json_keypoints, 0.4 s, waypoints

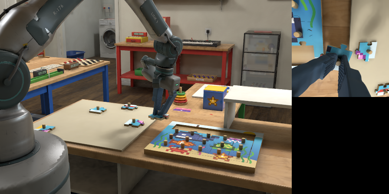R 620 -95 68, 2 16 -99, 14 98 16, 9. Base. Camera -434 -660 461, 83 49 -27, 50 -86 0
{"arm": {"points": [618.3, -114.5, 186.7, 618.5, -109.1, 66.0, 622.4, -80.9, 70.7]}, "base": [0.0, 0.0, 0.000]}

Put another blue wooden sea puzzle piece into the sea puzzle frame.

{"arm": {"points": [634.8, -193.2, 175.7, 633.1, -183.6, 55.7, 630.7, -164.0, 59.0]}, "base": [0.2, 0.2, 0.000]}
